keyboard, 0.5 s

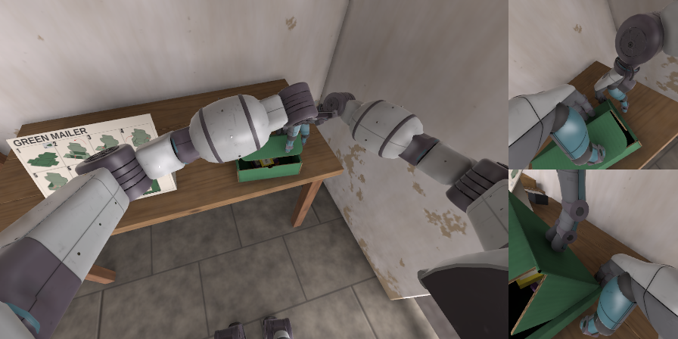R 163 683 638, -15 98 -14, -68 0 73, 70, tips 21 13 153, 30 103 155, 6 103 154. L 110 557 521, 1 100 -5, 12 -5 -99, 67, tips 21 -17 153, 30 -104 155, 5 -104 155. Base. Camera 743, 0 82 57, 100 0 0

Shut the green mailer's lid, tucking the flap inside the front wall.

R> a1 s3 L> d1 f7 s6 i14 j2 x8 thumb 1 -4 0 index 0 4 -1 middle 0 2 -1
